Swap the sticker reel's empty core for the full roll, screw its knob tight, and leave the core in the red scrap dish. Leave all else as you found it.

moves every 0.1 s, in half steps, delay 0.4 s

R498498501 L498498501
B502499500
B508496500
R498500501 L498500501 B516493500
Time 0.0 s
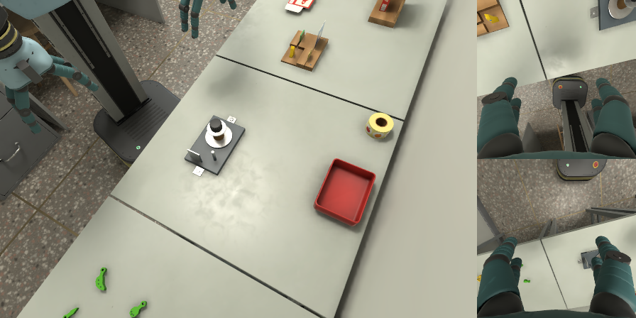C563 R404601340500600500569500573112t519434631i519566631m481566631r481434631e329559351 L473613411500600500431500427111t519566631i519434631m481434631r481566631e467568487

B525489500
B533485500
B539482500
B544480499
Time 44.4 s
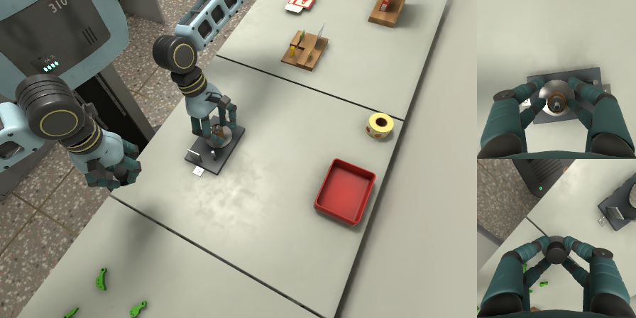C563 R431625311500600500595500531017t520484631i519518632m481515631r481484631e365574271 L477647348530593478441500419031t519523631i519476631m481476631r481524631e501582424

Lt500495499
Li500504499
Lt500505502i500492503m500501500r500499500
Lm500501501r500498501
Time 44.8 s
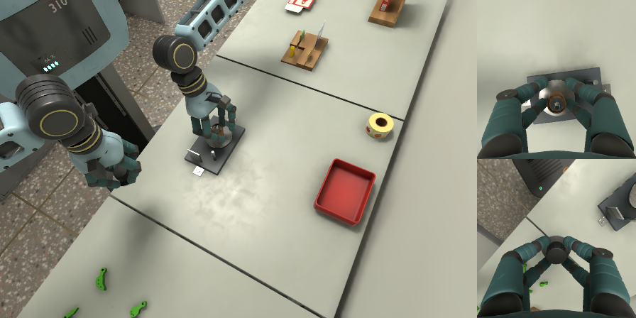C563 R431625311500600500595500531017t520484631i519518632m481515631r481484631e365574271 L477647348530593478441500419020t519518630i519482630m481479631r481521631e501582424

Lm500502501
Lt500502501
Lm500504500
Lm500504499r500496499
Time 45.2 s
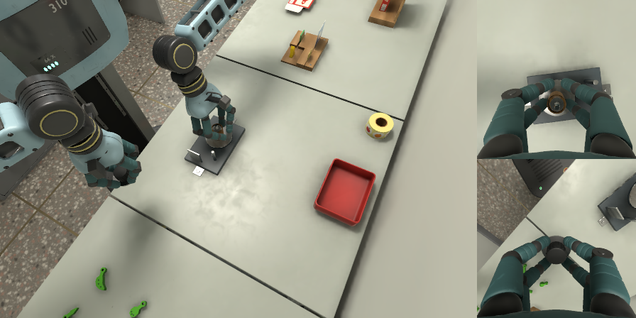C563 R431625311500600500595500531017t520484631i519518632m481515631r481484631e365574271 L477647348530593478441500419009t519515629i519489628m481480631r481521631e501582424

L498490501m500504499
L498472501m500505498
L498452501r500495498
L498438501
L510430494499498498500r500494498
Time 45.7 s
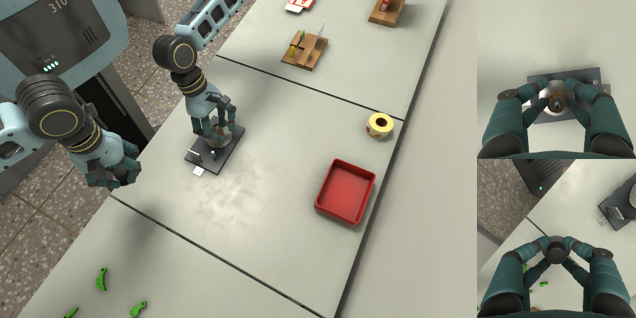C563 R431625311500600500595500531017t520484631i519518632m481515631r481484631e365574271 L477647348530593478441500419022t519519631i519481631m481479632r481521632e501582424

L529428485m500505498
L557438468499500496500m500506498r500494498e498472501
L585462455498500494500r500493498e499482496
L606482445e499492487
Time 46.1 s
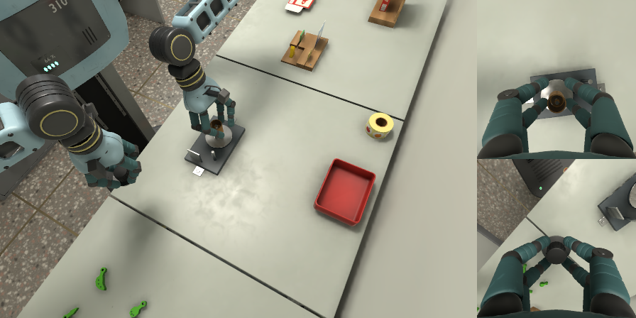C563 R431625311500600500595500531017t520484631i519518632m481515631r481484631e365574271 L478641348530593478441499419022t519519631i519481631m481479632r481521632e501580425

L615496440496500495500m500507498e500502479
L619500438496500495500r500493498e500504473
L620502440495500494500r500492498
L620502440m500508498
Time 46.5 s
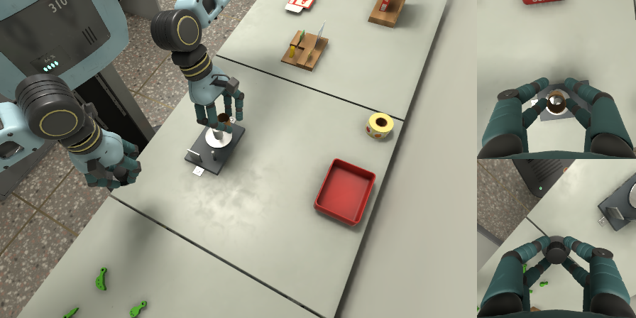C563 R431625311500600500595500531017t520484631i519518632m481515631r481484631e365574271 L485631344531592477441500419022t519519631i519481631m481479631r481521631e501576425

L620502440496500493500
L620502437496500493500r500492498
L620502437496500493500r500491498
L619502438495500494500m500509498
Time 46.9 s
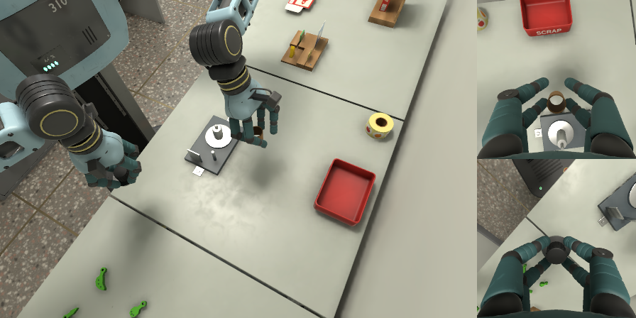C563 R431625311500600500595500531017t520484631i519518632m481515631r481484631e365574271 L505630333533591476441500419022t519519631i519481631m481479631r481521631e501576421

L617504440495500494500
L610512443496500493500r500491497
L597526450496500493500
L573536462496500493500m500510497
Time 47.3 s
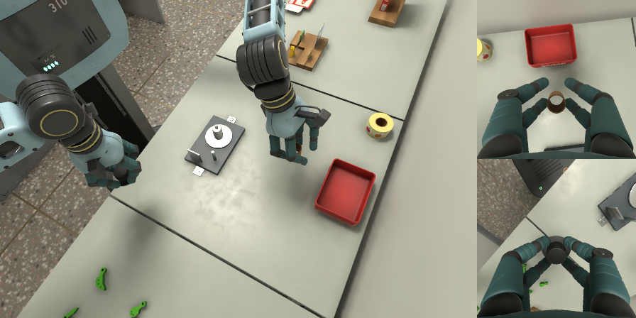C563 R431625311500600500595500531017t520484631i519518632m481515631r481484631e365574271 L525630322535590475441500419022t519519631i519481631m481479631r481520631e500577412

L544542477r500490497
L521536490
L507524499m500511497
L500510500497500497500
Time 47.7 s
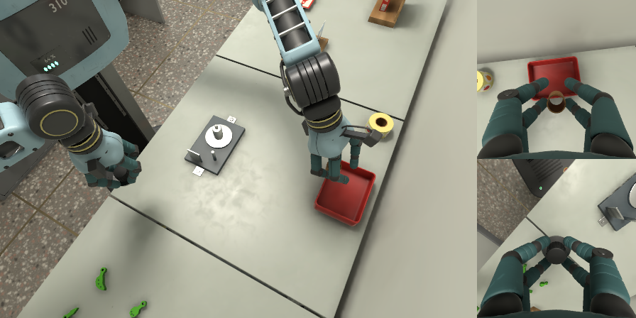C563 R431625311500600500595500531017t520484631i519518632m481515631r481484631e365574271 L543632312536589473441500419022t519519631i519481631m481479632r481520631e497580399

hold
L497500503
Lm500512496
Lr500489496
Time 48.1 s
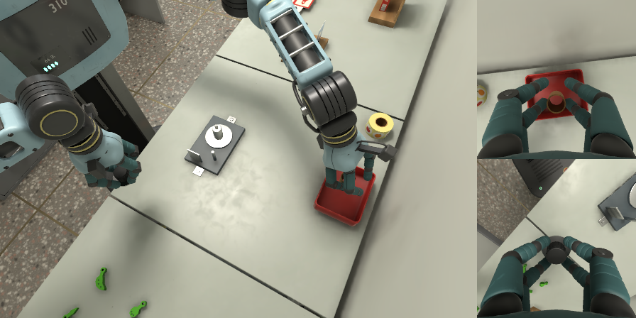C563 R431625311500600500595500532017t520484631i519518632m481515631r481484631e365574271 L549638309538588472441500419022t519519631i519481631m481479632r481520631e494584393

L497502503
L498516501501500502500
L498532501504500505500m500512496
L498544501505500506500
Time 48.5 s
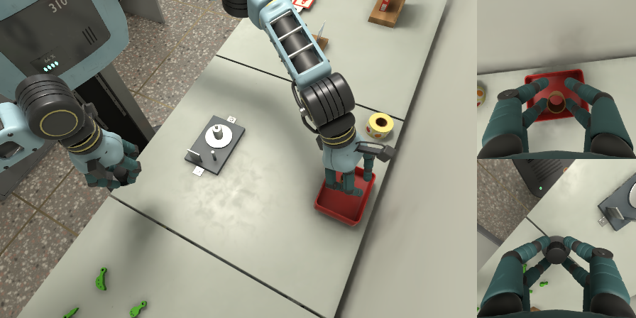C563 R431625311500600500595500531017t520484631i519518632m481515631r481484631e365574271 L549639309539588472441500419022t519519631i519481631m481480632r481520631e494584393

L498548501505500506500r500488496
L498544501m500513496
L498536504503500503500
L497522503
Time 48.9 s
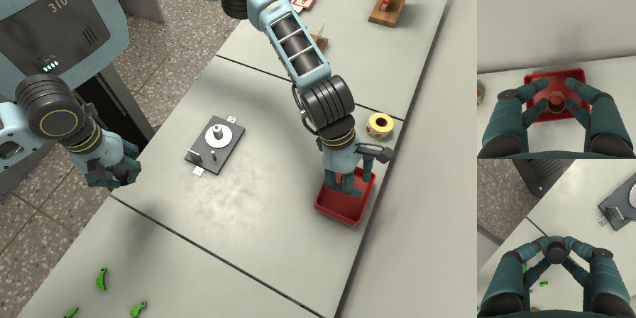C563 R431625311500600500595500531017t520484631i519518632m481515631r481484631e365574271 L549640309539588472441500419022t519519631i519481631m481480631r481520631e494585392

hold
Lr500487496
hold
Lm500514495
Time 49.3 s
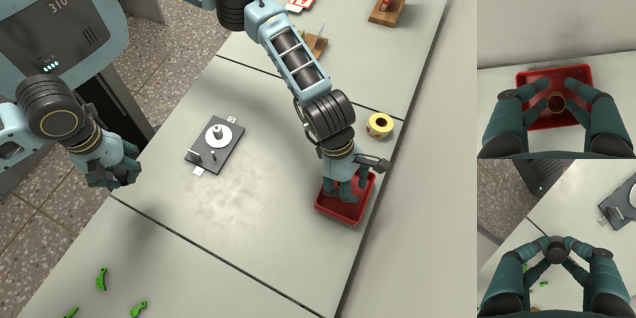C563 R431625311500600500595500531017t520484631i519518632m481515631r481484631e365574271 L550649309535590474441500419022t519519631i519481631m481480631r481520631e491589389

hold
Lt500512500i500488500m500501497r500500498
Lt500524500i500476500m500486499r500515499
Lm500481499r500519499
Li500485500m500480500r500520500
Lm500486501
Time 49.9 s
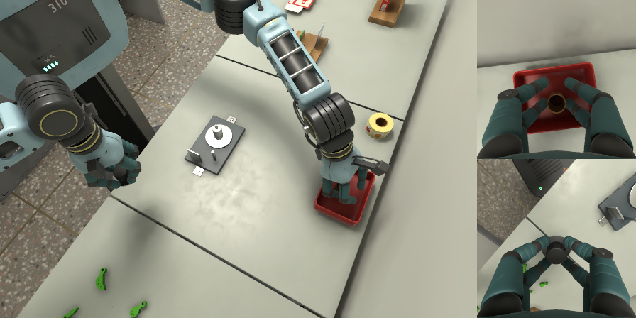C563 R431625311500600500595500531017t520484631i519518632m481515631r481484631e365574271 L549650309535590475441500419022t519519631i519481631m481480631r481520631e491590388

hold
hold
hold
L498496504
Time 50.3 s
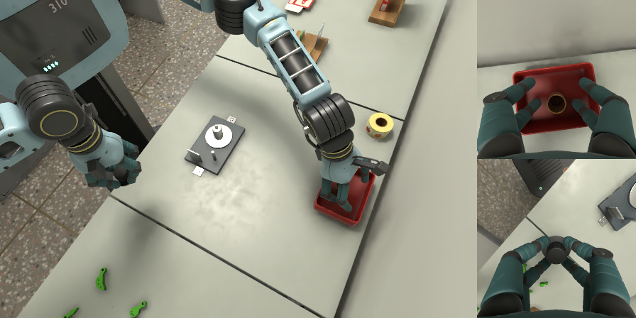C563 R431625311500600500595500531017t520484631i519518632m481515631r481484631e365574271 L549650309535590475441500419066t519542631i519460631m481465630r481536631e491590388

L497494503
L495484504
L488466508
L489446523
L496430546
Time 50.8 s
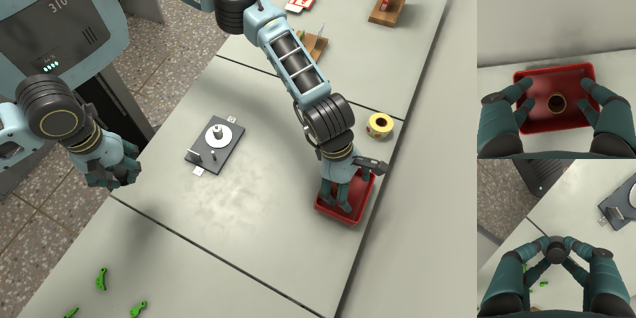C563 R431625311500600500595500531017t520484631i519518632m481515631r481484631e365574271 L550650309535590475441500419069t519543631i519457631m481457631r481543631e491590388

L511432576
L531448603
L547468621
L560484629
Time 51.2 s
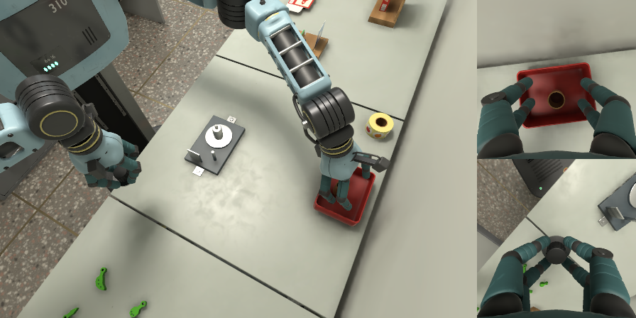C563 R431625311500600500595500531017t520484631i519518632m481515631r481484631e365574271 L549646310535590475441500419069t519543631i519457631m481457631r481543631e493587391

L565492632
L565494632
L563504623
L558518606
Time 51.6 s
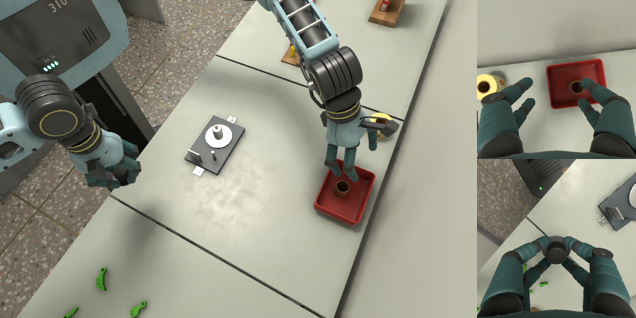C563 R431625311500600500595500532017t520484631i519518632m481515631r481484631e365574271 L553637324536590475441500419069t519543631i519457631m481457631r481543631e499583407

L550532576499498498500
L537542542
L521536518
L508522503
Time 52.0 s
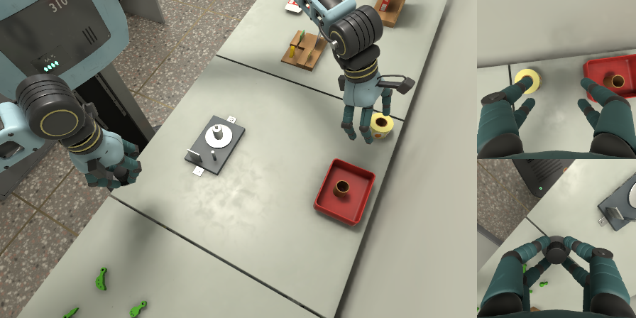C563 R431625311500600500595500531017t520484631i519518632m481515631r481484631e365574271 L564636345535590474441500419069t519543631i519457631m481457631r481543631e501583422

hold
L497500500
hold
hold
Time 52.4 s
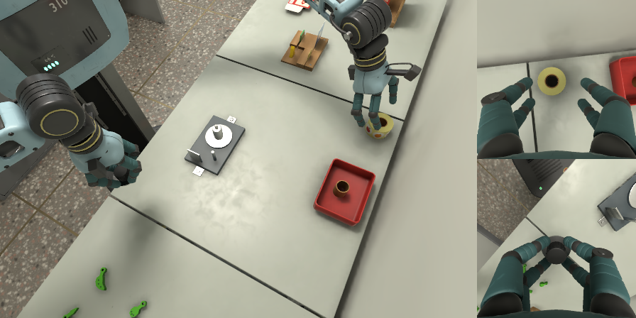C563 R431625311500600500595500531017t520484631i519518632m481515631r481484631e365574271 L572642354535590474442500419069t519543631i519457631m481457631r481543631e501586426

hold
hold
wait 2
L502514499
L510530496
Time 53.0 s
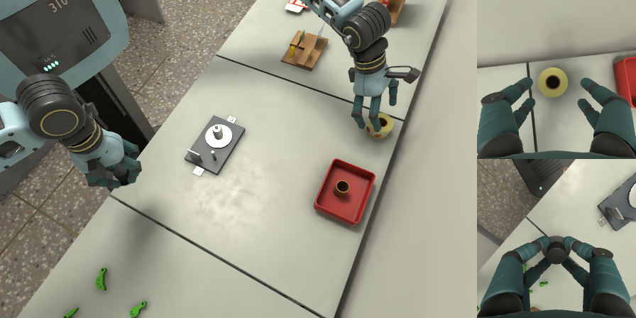C563 R431625311500600500595500531017t520484631i519518632m481515631r481484631e365574271 L572643354536590474442500419069t519543631i519457631m481457631r481543631e501586426

L514544495
L519548494
L516542497
L511534498502500499500
L504520499
hold
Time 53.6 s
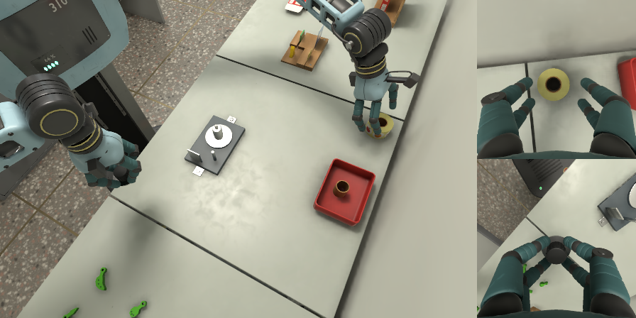C563 R431625311500600500595500531017t520484631i519518632m481515631r481484631e365574271 L574647354535590474442500419069t519543631i519457631m481457631r481543631e501588423

hold
hold
Lt500494500i500506500m500506500r500493501
Lt500488500i500512500m500512500r500487501
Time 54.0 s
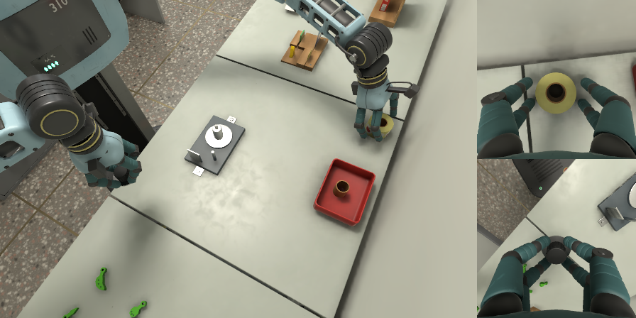C563 R431625311500600500595500532017t520484631i519518632m481515631r481484631e365574271 L576654353535590475442500419069t519543631i519457631m481457631r481543631e500591418

Lt500488500i500512500
Lt500488500i500512500m500512500r500488500
Lt500495500i500505500m500505500r500496500
Lt500494499i500511498m500510498r500490498
Lt500488496i500521494m500519494r500481494
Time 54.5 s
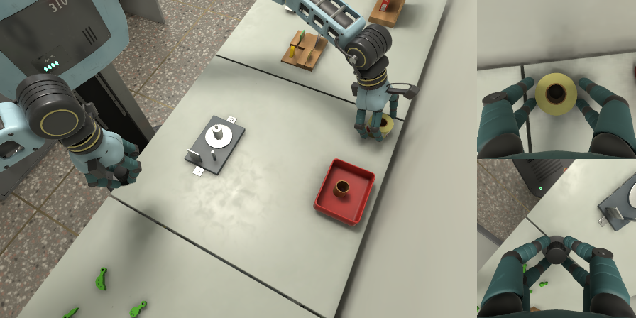C563 R431625311500600500595500531017t520484631i519518632m481515631r481484631e365574271 L576654353536590475442500419060t519538631i519462631m481462631r481538631e500591418

Lt500483495i500528491m500526492r500474491
Li500526492
Lt500485496
hold
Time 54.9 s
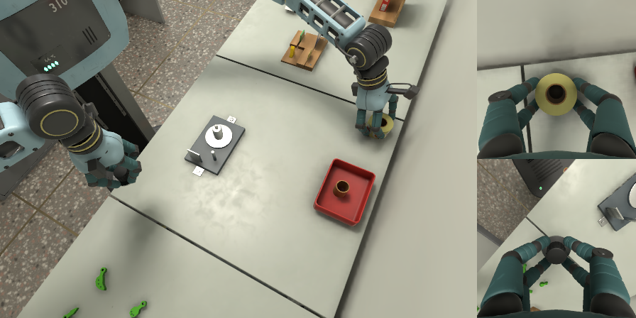C563 R431625311500600500595500531017t520484631i519518632m481515631r481484631e365574271 L576654353536590475442500419046t519530631i519468632m481469631r481530632e500591418

hold
L491472505
L482444510e504470531
L472410517e505454549
L460394521
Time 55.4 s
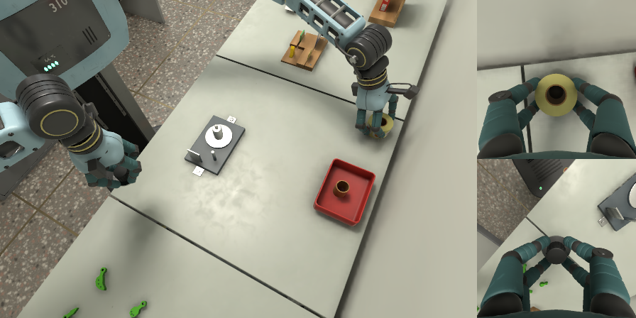C563 R431625311500600500595500531017t520484631i519518632m481515631r481484631e365574271 L576654353536590475442500419042t519529630i519470631m481471631r481528631e500591418

L436394518
L410412512
L384442504
L367470497
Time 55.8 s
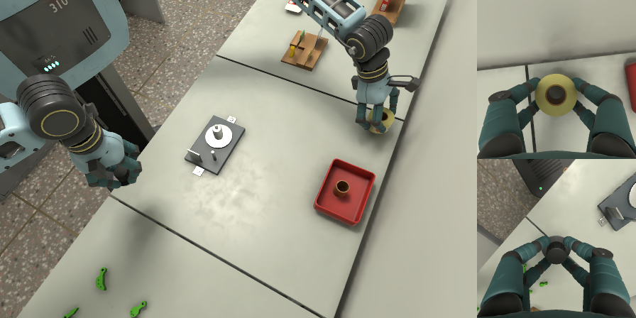C563 R431625311500600500595500532017t520484631i519518632m481515631r481484631e365574271 L575648354536590475442501419042t519528630i519470631m481471631r481528631e501587423

L359488491501498502500
L358496489
L356498488
L356500488500500503500
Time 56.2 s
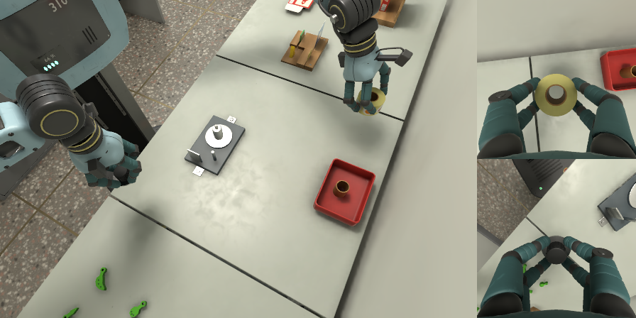C563 R431625311500600500595500531017t520484631i519518632m481515631r481484631e365574271 L562633357536590474442501419042t519528630i519470631m481471631r481528631e500581435

L355500489
L355500489
L355500489e502490485
L356500488e508494472
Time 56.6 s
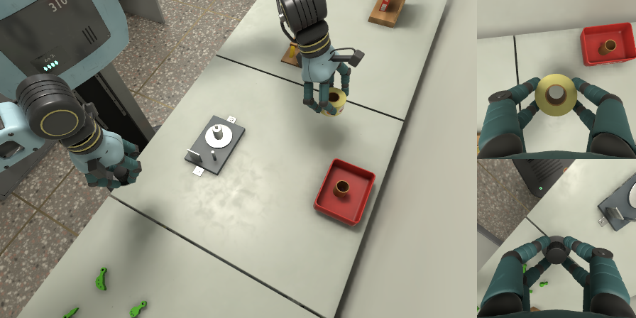C563 R431625311500600500595500531017t520484631i519518632m481515631r481484631e365574271 L542631356537589475443501418042t519528630i519470631m481471631r481528631e498580443

L356500488501498502500e511490461
L356500488
L356500488
L359502488
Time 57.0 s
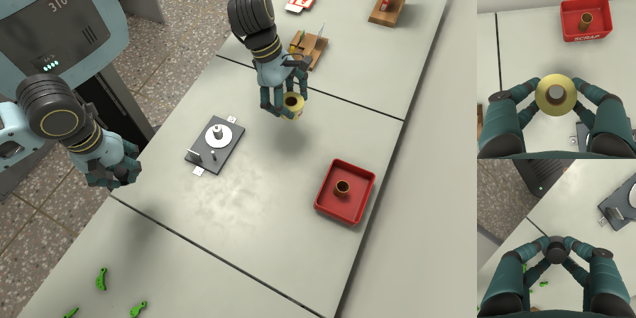C563 R431625311500600500595500531017t520484631i519518632m481515631r481484631e365574271 L516631354536590475443500418042t519528630i519470631m481471631r481528631e498580444

L375514490
L397530492
L432542496
L465544499
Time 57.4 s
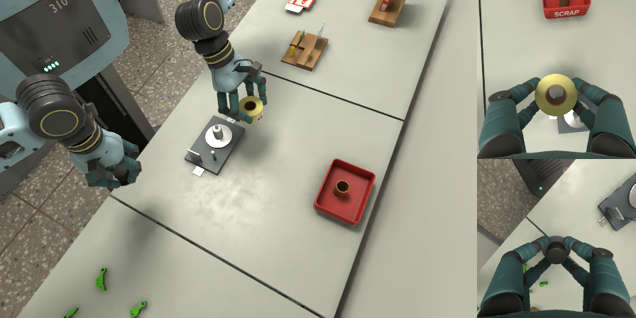C563 R431625311500600500595500531017t520484631i519518632m481515631r481484631e365574271 L496631352537590475443500418042t519528630i519470631m481471631r481528631e500579437

L486532502
hold
hold
hold
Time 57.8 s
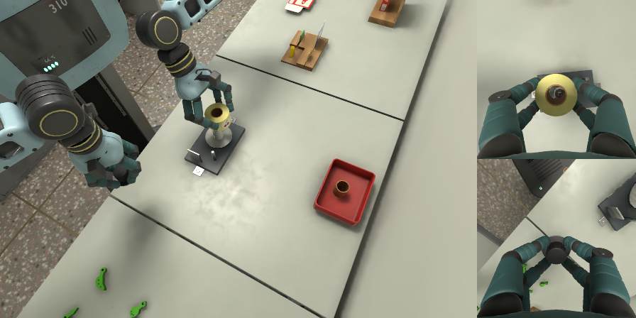C563 R431625311500600500595500531017t520484631i519518632m481515631r481484631e365574271 L475635350537590476443501418042t519528630i519470631m481471631r481528631e501580425

hold
hold
hold
L500500500
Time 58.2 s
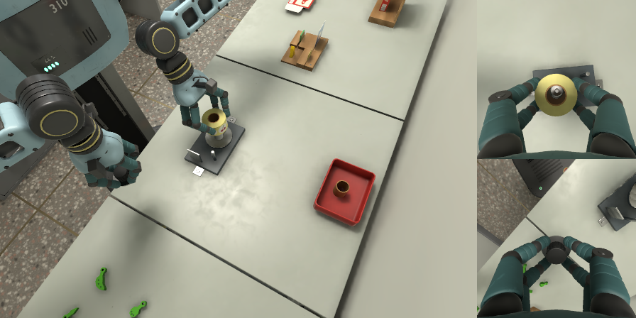C563 R431625311500600500595500532017t520484631i519518632m481515631r481484631e365574271 L474639351536590475443500418042t519528630i519470631m481471631r481528631e501582423

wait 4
L500500500503500503500
L500502497505500503500i501526491m501524492r501476492
L500506497505500503500i501526491m501524492r501476492
L499510498i501526492m501524493r501476493
L498512501i501525492m501524492r501476492
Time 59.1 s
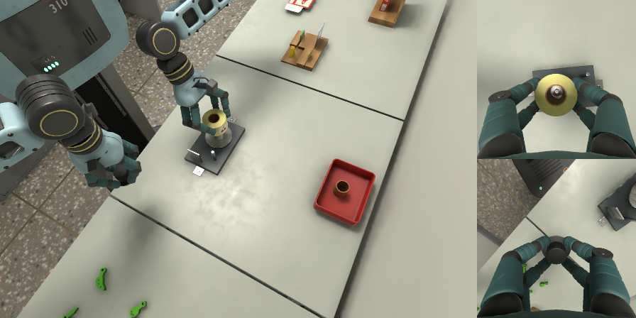C563 R431625311500600500595500531017t520484631i519518632m481515631r481484631e365574271 L474640350536590476443500418042t519528630i519470631m481471631r481528631e501582423

L498512501i501525492m501524492r501476492
L498514501i501525492m501524492r501476492
L498514501i501525492m501524492r501476492
L498514501i501525492m501524492r501476492
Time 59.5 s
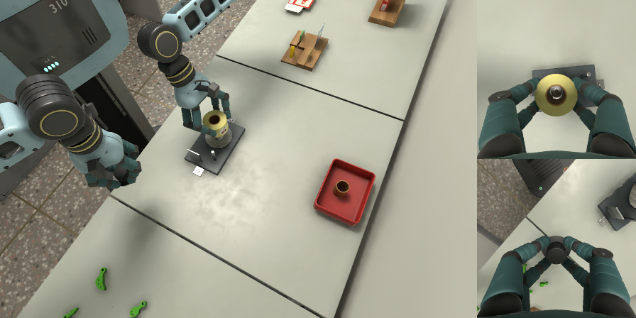C563 R431625311500600500595500531017t520484631i519518632m481515631r481484631e365574271 L474640350535591478443501418042t519529630i519470631m481471631r481528631e501582422

L498514501i501525492m501524492r501476492
L498514501i501525492m501524492r501476492
L498512501i501525492m501524492r501476492
L498512501i501525492m501524492r501476492
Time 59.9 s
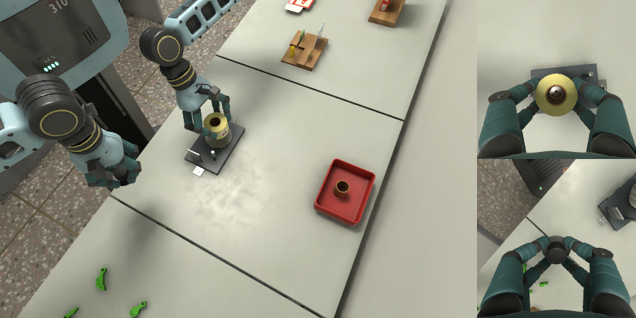C563 R431625311500600500595500532017t520484631i519518632m481515631r481484631e365574271 L474643350534591478443502418042t519529630i519470631m481471631r481528631e501583422

L498514501i501525492m501524492r501476492
L498514501i501525492m502524492r502476492
L498514501i502525492m502524492r502476492
L498514501i502525492m502524492r502476492
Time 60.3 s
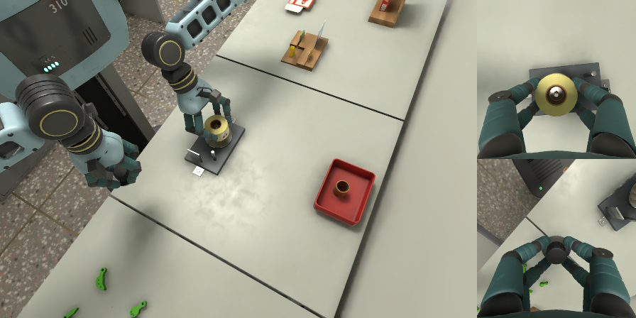C563 R431625311500600500595500531017t520484631i519518632m481515631r481484631e365574271 L474646350534591478443502418042t519529630i519470631m481471631r481528631e501584422

L498514501i502525492m502524492r502476492
L498512501i502525492m502524492r502476492
Li502525492m502524492r502476492
Li502525492m502524492r502476492
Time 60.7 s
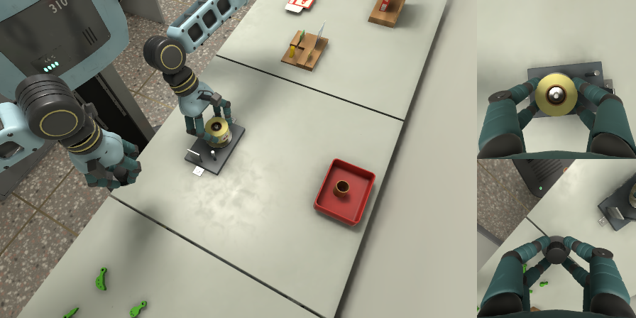C563 R431625311500600500595500531017t520484631i519518632m481515631r481484631e365574271 L474648350534591478443502418042t519529630i519470631m481471631r481528631e501586422

Li502525492m502524492r502476492
Li502525492m502524492r502476492
Li502525492m502524492r502476492
Lt499487497i502523493m502522493r502478493
